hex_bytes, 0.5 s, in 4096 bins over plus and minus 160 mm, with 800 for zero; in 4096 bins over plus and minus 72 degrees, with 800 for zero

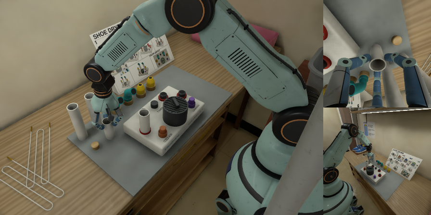R -201 664 597, -6 100 2, -99 -7 13, 36, tips 0 -26 147, 24 14 146, -22 13 147. Base. Camera 756, 0 70 71, 100 -1 0

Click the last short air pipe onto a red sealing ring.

7DB7F866A800800800DEC8008777B874679479D8B47A4791800800800
